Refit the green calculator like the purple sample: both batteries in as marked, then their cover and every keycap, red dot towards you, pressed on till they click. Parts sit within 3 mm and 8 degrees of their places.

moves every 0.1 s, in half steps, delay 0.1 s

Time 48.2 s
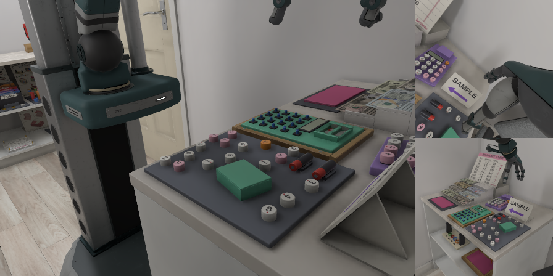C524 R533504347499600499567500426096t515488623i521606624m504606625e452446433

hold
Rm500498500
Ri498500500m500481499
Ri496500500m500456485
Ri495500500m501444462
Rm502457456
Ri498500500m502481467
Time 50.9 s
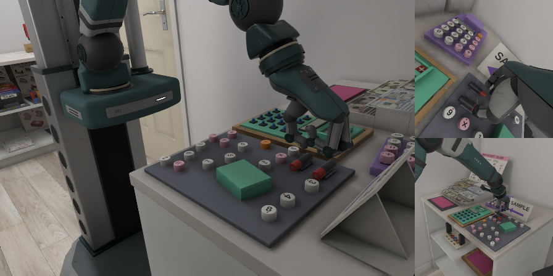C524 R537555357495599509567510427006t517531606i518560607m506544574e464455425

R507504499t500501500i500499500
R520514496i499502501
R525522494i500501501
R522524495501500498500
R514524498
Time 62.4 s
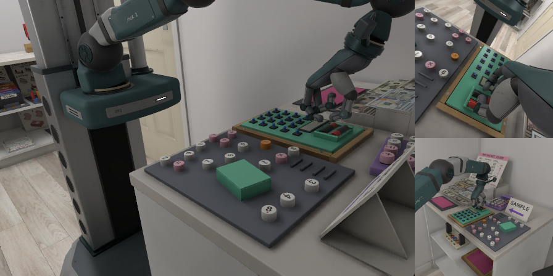C524 R553555386496593463448530580005t518533606i518561607m507544569e494484426

R491494491464580483500m500500504
R492494490467582481500
R492494490472582480500
R490492489477584478500
R490492489480584477500
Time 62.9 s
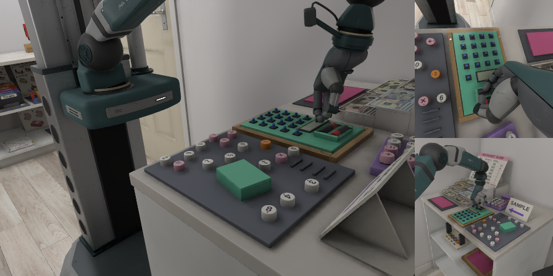C524 R551553384477582447509556582005t518532606i518562608m507544574e488473429

R490492489483584475500
R491494491486584472500
R491494491489584471500
R491492491494584469500
R491492491497582468500
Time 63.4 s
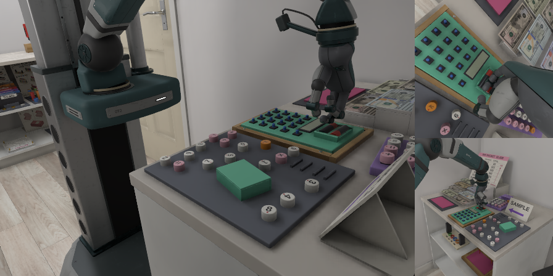C524 R547551382458583463577554535005t518532606i518562608m507544574e477460431

R490494493501582465500
R490494493502582461500
R490494493505580460500
R489494495508578458500
R487494494512576455500
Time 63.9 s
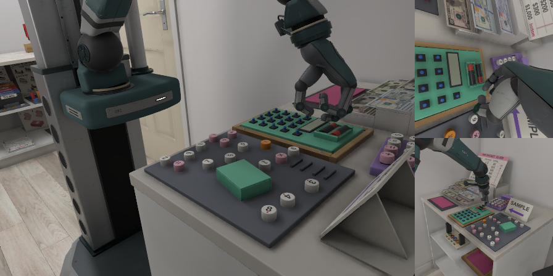C524 R545550381472596493592525471005t518532606i518562608m507544574e466451434

R488494492515574454500
R490496493515566457500
R492498494514554460500
R495498498509532476500
hold
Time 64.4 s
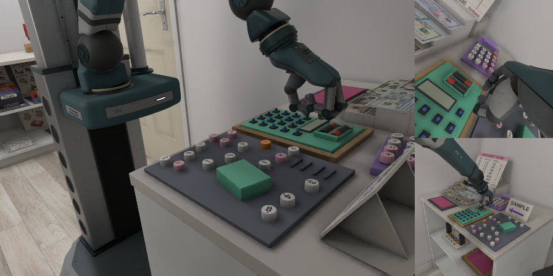C524 R544549380512599511566500425005t518532606i518562608m507544574e459447437

hold
hold
R498500499500500500500
hold
hold
R500500500e503494497
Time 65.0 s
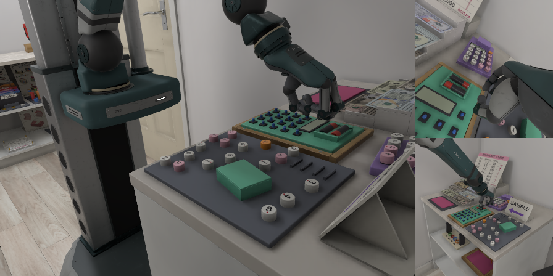C524 R544549380513598511564500423005t518532606i518562608m507544574e459447437

Re507490494
Re510486493
Re510486493
R500502500e510484492
Re513484491
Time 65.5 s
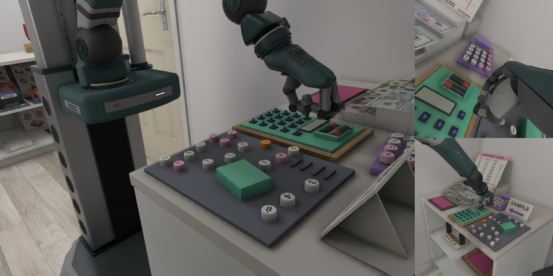C524 R544550380513598511564500423005t518532606i518562608m507544574e461443436

Re513482491
Re514480489
Re517478488
Re517476486
Re520476485
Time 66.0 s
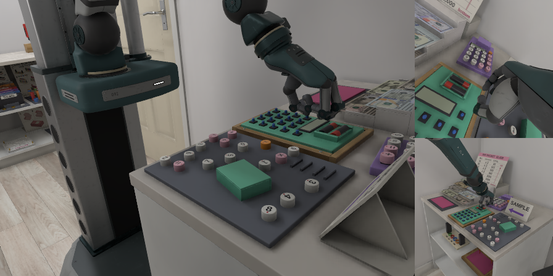C524 R544550380513598511564500423005t518532606i518562608m507544574e464439434

Re520476485
Re520476485
Re521478483
Re521478483
Re521478483
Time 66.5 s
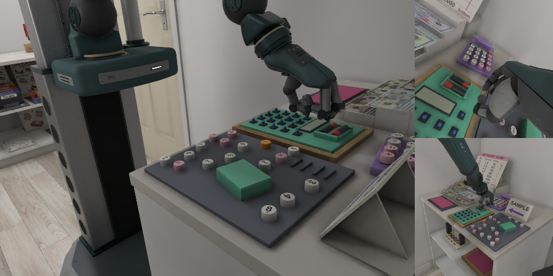C524 R544550380513598511564500423005t518532606i518562608m507544574e470432429

Re521480483
Re521480483
Re521482483
Re521482483
Re520482485
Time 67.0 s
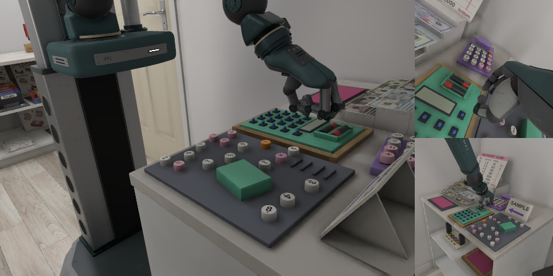C524 R544550380513598511564500423005t518532606i518562608m507544574e474427426

Re520484485
Re520484485
Re520484485
Re520486485
Re518486484
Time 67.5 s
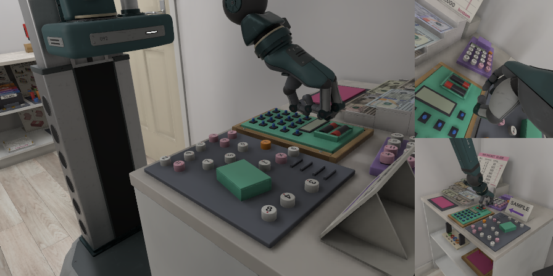C524 R544550380513598511564500423005t518532606i518562608m507544574e481422421

Re517488486
Re517488488
Re517490488
Re517490488
Re513492491
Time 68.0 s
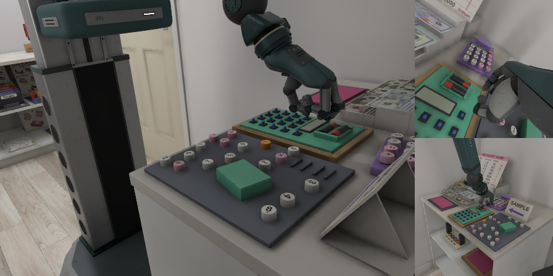C524 R544550380513598511564500423005t518532606i518562608m507544574e484420418

Re510492492
Re508494493
Re507494494
R500498500
Re503496497
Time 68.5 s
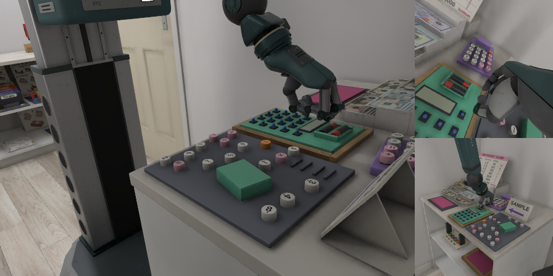C524 R544550380513598511564500423005t518532606i518562608m507544574e487418416

hold
hold
hold
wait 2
Rt501497504i499504505
Rt500487513i497516514
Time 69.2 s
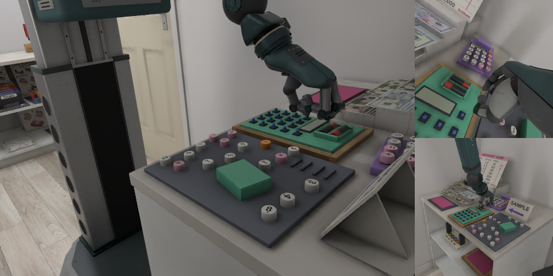C524 R544550380513598511564500423005t518532606i518562608m507544574e487418416

Rt501474518i497533516
Rt500463514i498538510
Rt499472506i500525502
Rt497481499i501513498
Rt497491498
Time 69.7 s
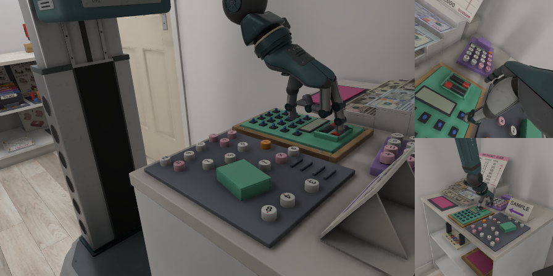C524 R544550380513598511564500423063t518495625i515602624m507544574e487418416

hold
Ri500501500
R498500499t500506501i500495502
R484500486500502500500t500504501i499490502
R465498471497506501500t500508501
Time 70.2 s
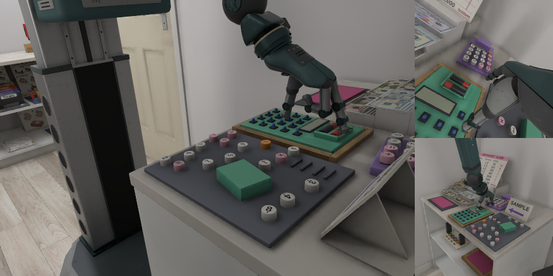C524 R543550379513599511563500423065t515492624i515601625m507544574e487418415

R443498452497510503500t500504501i500495501
R425498437496512505500t500503500
R416500429496514505500t500503501i500497501
R412498427496514505500t500506501i500493501m500500497
R411498426498514505500
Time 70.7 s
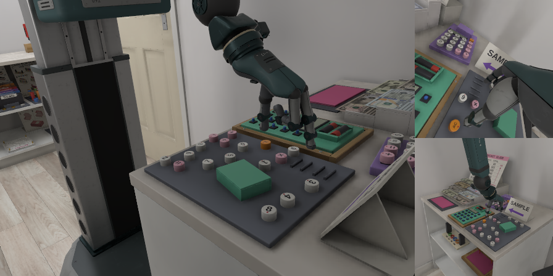C524 R525549364511599506555499416055t515498625i515593626m507544574e478416406

R412500427498514505500m500500497
R429508439498512505500t500497499i500506499m500500502
R449516457498508504500t500498499i500503499
R473514477t500502500i500499500m500500499
Rt500498499i500502499m500500501
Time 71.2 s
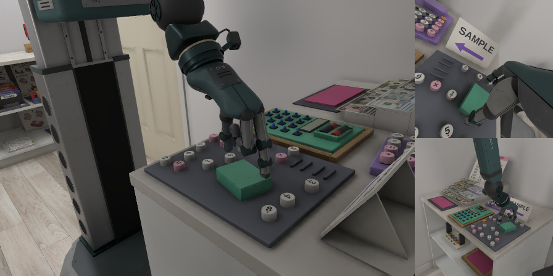C524 R510551351508600504547500412054t515499625i515593626m507544573e471417400

hold
hold
R498500499i500502500
hold
R498504499
R500514500
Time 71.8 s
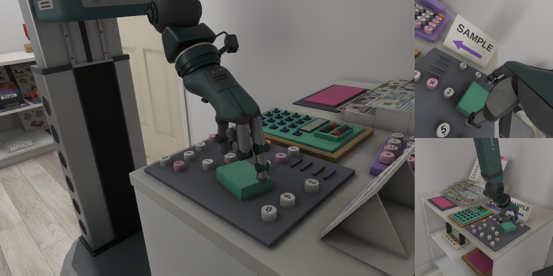C524 R509552351508600504547500412058t515497624i515596626m507544574e470418399

R501524498
R501526498
R500522500
hold
hold
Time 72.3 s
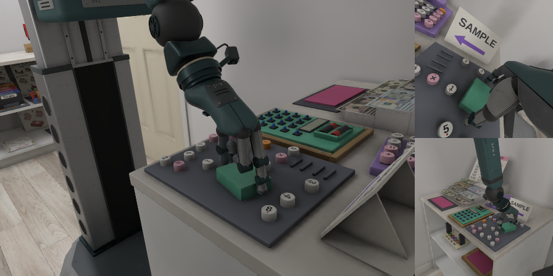C524 R509557351508600504547500412058t515497624i515596626m507544574e471422397

Rt500505501i500497500
Rt500507501i500489500
Rt500506500i500489500
Ri500497500
Rt500503500i500497500
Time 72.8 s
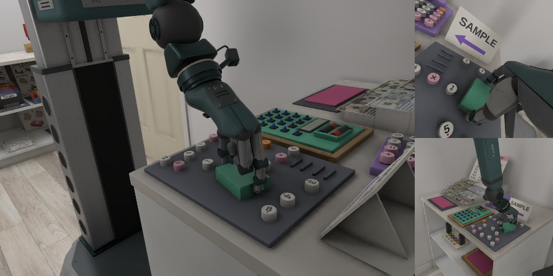C524 R509557351508600504547500412047t515503624i515587626m507544574e471422397

Rt500502500i500498500
Rt500506501i501493500m500500498
Rm500500497
Rt500506500i500493500m500500497
Rt500506500i500494500m500500497
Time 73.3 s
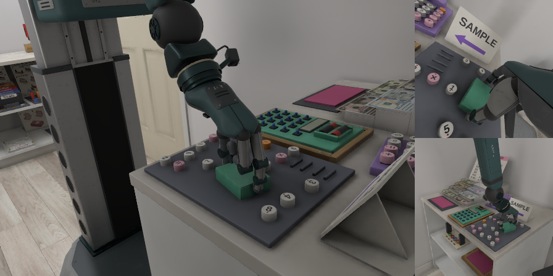C524 R509557351508600504547500412045t515505625i516586626m507544571e471422397

Rm500500497
Rm500500497
hold
R498500499500500500500m500500497
R500500500495488506500
R504500502488472517500
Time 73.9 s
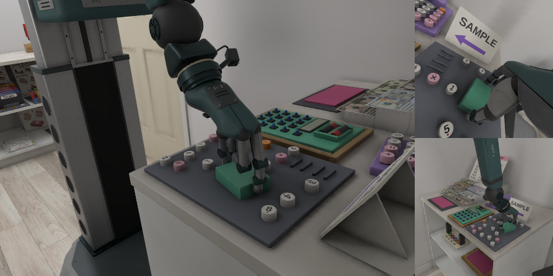C524 R509557350507600504548500412045t515505625i515586626m507544567e471422397

R505500502483460523500m500501498
R505500504479454526500
R504500506478452525500
R503502508474454523500
R503502508470454522500
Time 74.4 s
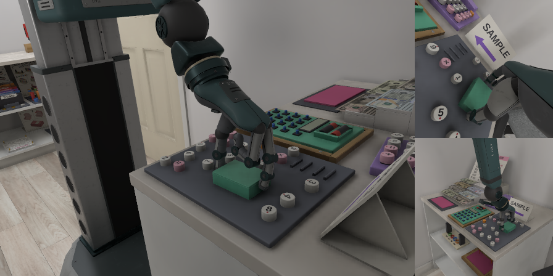C524 R509557351488598485577499436045t515505625i515586626m507545564e473422399

R503502508469456521500
R501504507466458517500
R501504507462460516500
R498504508461464513500
R497504507462468511500t500505500i500495500
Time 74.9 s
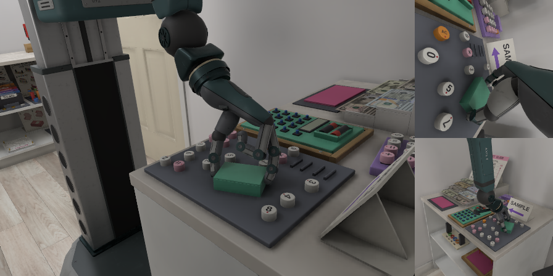C524 R510557351485588454594499467045t515505625i515586626m507545564e476424399

R498504505474480508500t500502500i500498500
Rt500499500i500501500
R500500500497498501500t500497500i500503500
R500500500t500495500i500505500
hold
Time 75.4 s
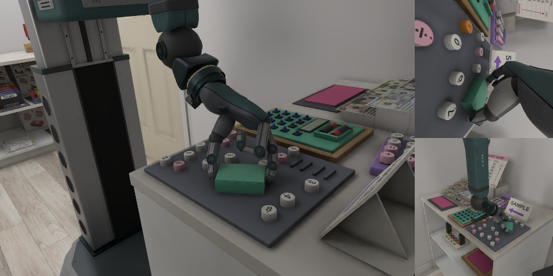C524 R510557351488576436598500482048t515503625i515588626m507545564e477428399

Rt500498500i500505500m500499503
Rm500499506
Ri500503500m500499507
Rm500500506
Rm500500504
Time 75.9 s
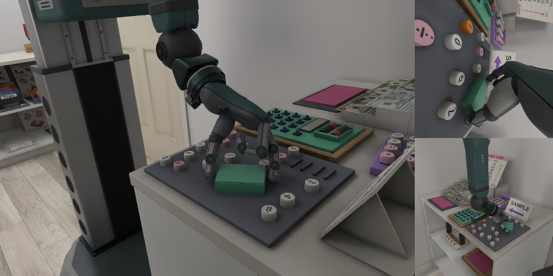C524 R510557351488576436598500482054t515500625i515594626m507543571e477428399

hold
hold
R500482500m500500501
R500464500503502499500t500504500i500496500
R499466497519514493500
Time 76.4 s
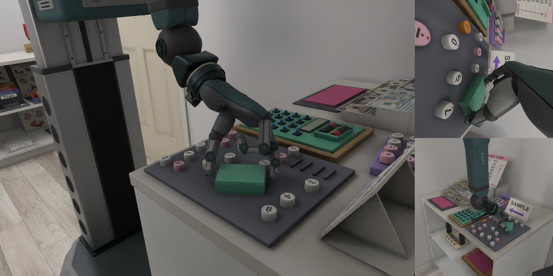C524 R510554352488577437598500481053t515500625i515593626m507543574e477424400

R501482494536530488500t500504500
R501492489547542484500t500504500i500496500
R501494487550552481500t500502500i500498500
R498496490547558475500t500506500i500494500m500500497
R497496492541560473500t500501500i500499500m499500500
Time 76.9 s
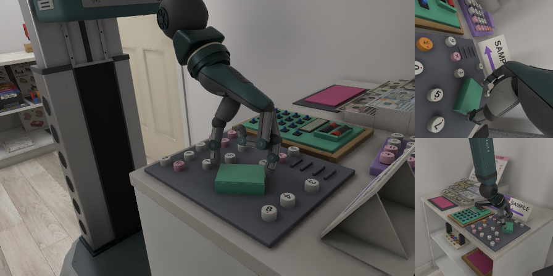C524 R510552351485595472587499450046t515505625i515588626m507543574e473419401

R496498494536562468500t500505500i500495500m500500499
R494498493531564466500t500499500i500501500m500500502
R492500494526564461500
R491502496523564460500
R490502498518562456500
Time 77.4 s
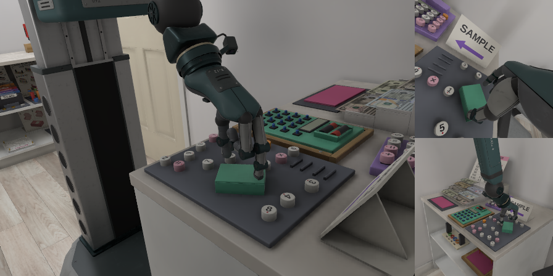C524 R509552351513599505541499409043t515507625i515586626m506543574e470418399

R489502499515560452500i500501500
R490504502509556447500
R489506504503552444500
R489508504501544445500
R491506505498536451500
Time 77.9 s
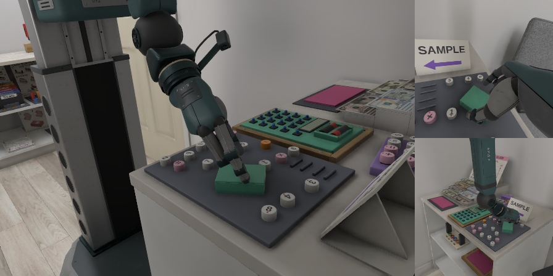C524 R509552351557582495492499400043t515507625i515587626m506544574e470424395

R495504502497520468500
hold
R500500500
hold
R500500500501498503500
R503498497502488521500
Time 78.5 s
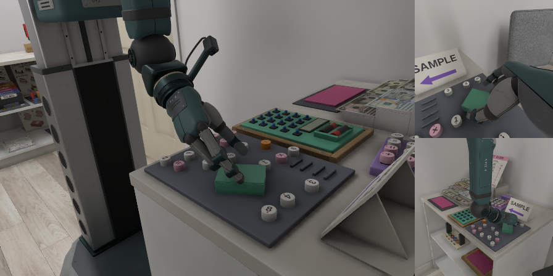C524 R508552351567573489483500401043t515507625i515587626m506544574e470428394

R508494497502474538500
R512494499501460551500
R512494499499452555500
R513494501495446555500
R513494501490442550500
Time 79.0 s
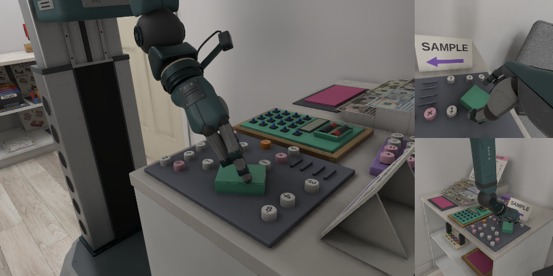C524 R509552351536593504514499401043t515507625i515587626m506544574e470419398

R512496503484440545500
R511498505481438542500
R510500507477436540500
R509500509473436536500
R509500509468438532500
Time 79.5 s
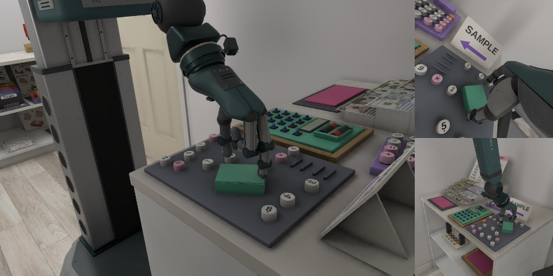C524 R510552352496600496565499424043t515507625i515587626m506544574e472418400

R507502510464440530500
R505502513460442526500
R504504515454444523500
R503504512454452519500
R502504510458460514500
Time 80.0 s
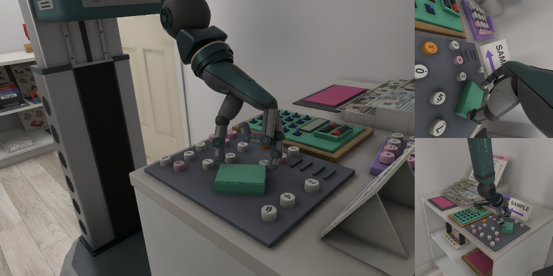C524 R511552353485588455594499467043t515507625i515587626m506544574e476420402

R499504506473478507500
hold
hold
R500500500500500500500
R500500500504502500500
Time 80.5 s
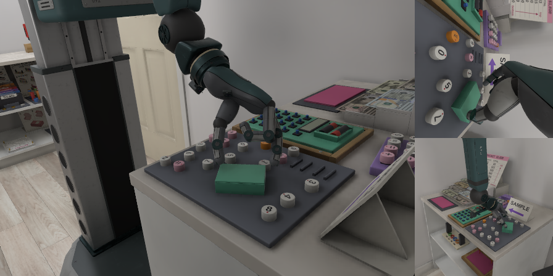C524 R512552353489579440598499481043t515507625i515587626m506544574e477422402

R500498496518514495500
R498496490534530489500
R497494488545544483500
R496494489547552480500
R496496489544556476500
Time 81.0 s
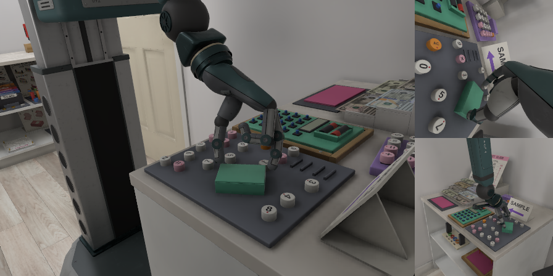C524 R511552353485592465591499458043t515507625i515587626m506544574e475419402

R496498489541560473500
R493498490536562470500
R490498493530562468500
R490500493524562462500
R489502495521564459500
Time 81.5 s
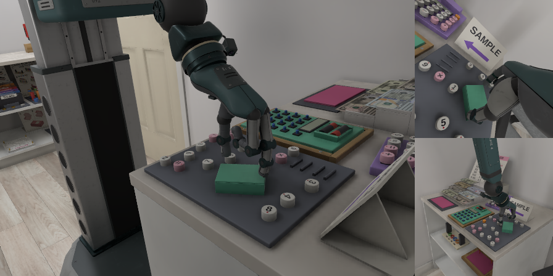C524 R510552352503600501555499416043t515507625i515587626m506544574e471417400

R488502497517562457500
R486502498515558454500
R485504500508556449500
R486506502503552444500
R488506503501544445500
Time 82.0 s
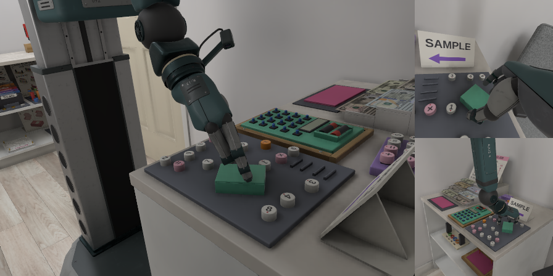C524 R509552351550587499500499400043t515507625i515587626m506544574e469422396

R490506502497534453500
R493504501496520470500
hold
hold
R500500500500500500500
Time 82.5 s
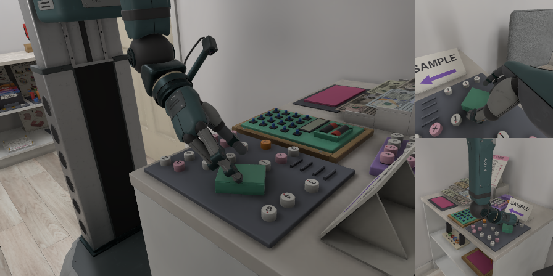C524 R508552351567573488483500401043t515507625i515587626m506544574e470428394

R500500500501498503500
R505498498502488521500
R508496497502474538500
R512494497501462551500
R512494497499452555500
R513494500495446555500
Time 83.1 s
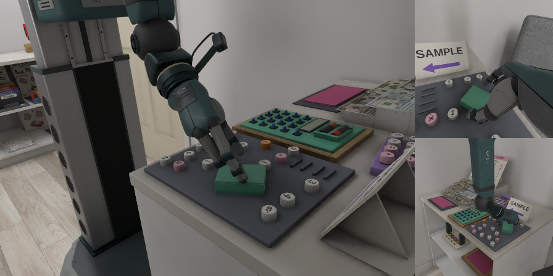C524 R509552351546589501504499400043t515507625i515587626m506544574e469421397

R513494501490442550500
R512496503485440546500
R512498503481438542500
R513498506476438538500
R512500508473438534500
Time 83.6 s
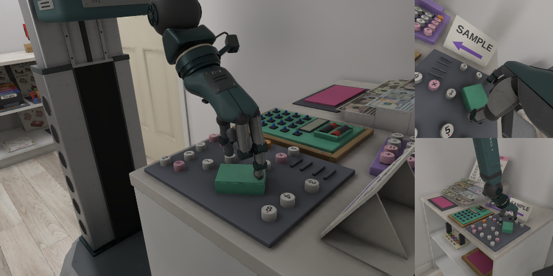C524 R510552352503600501555499416043t515507625i515587626m506544574e471418400

R509500509470438532500
R507502510464438530500
R506502511460440526500
R505504513454444523500
R503504512454452519500
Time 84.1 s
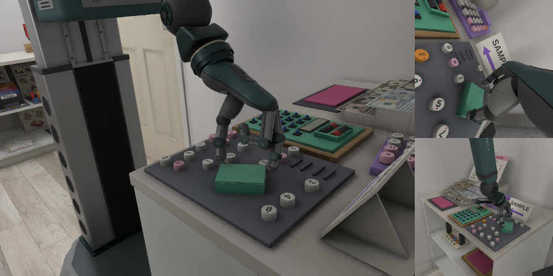C524 R511552353485592465591499458043t515507625i515587626m506544574e475419402

R501504512458462514500
R499504506474476508500
hold
R500500500
R500500500500500500500
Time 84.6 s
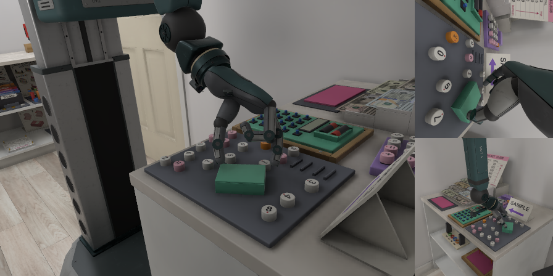C524 R512552353488580441598500480043t515507625i515587626m506544574e477422402

hold
R498500499503502499500
R498498495518516495500
R500496491534530489500
R499494488543544482500
R496496489547552480500
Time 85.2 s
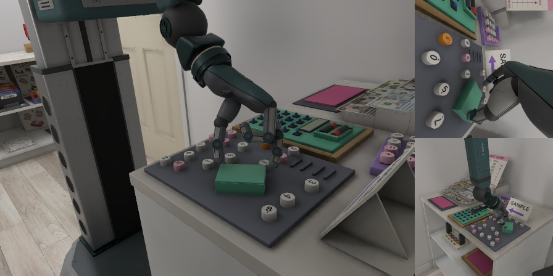C524 R512552353485589456594499466043t515507625i515587626m506544574e475419402

R494496489544558476500
R493496490539560472500
R493498492534562469500
R490500493530562468500
R490500493526562463500
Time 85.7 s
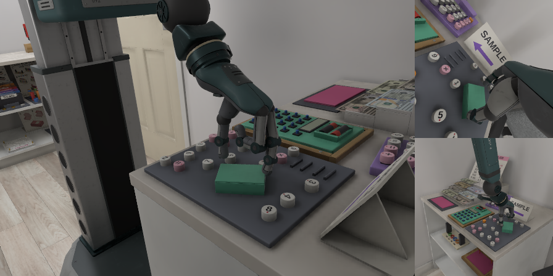C524 R510552352497600496564499423043t515507625i515587626m506544574e471418400

R487502494521562459500
R486502496517562457500
R486504498515560454500
R487504500508556449500
R486504502503552444500
